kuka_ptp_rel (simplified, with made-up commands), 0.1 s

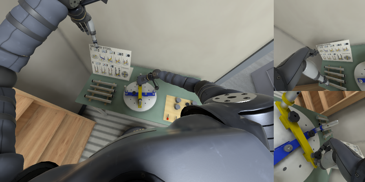R joints 29 41 -57 76 86 -35 -86, 532 -209 97, 37 -3 -93, 10 100 0, 15, tips 16 26 124, 15 68 125, 6 45 62, -10 43 56, -22 41 51. L joints 87 17 -67 91 52 -97 63, 603 24 539, 0 0 -100, -100 0 0, 96, tips 15 12 123, 21 -106 124, 4 -106 125, -13 -107 122, -28 -104 102. Torso joints 845. Base. Head -20 62. Camera 111 -22 820, 44 -16 -88, -34 -94 0

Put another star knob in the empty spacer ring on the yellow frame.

R: PTP_REL {A1 -0.07, A2 -0.31, A3 0.06, A4 -0.53, A5 0.23, A6 0.06, A7 -0.52}
R: GRIP(0.2)
L: PTP_REL {A1 0.00, A2 -0.03, A3 -0.01, A4 -0.05, A5 -0.01, A6 0.02, A7 -0.02}
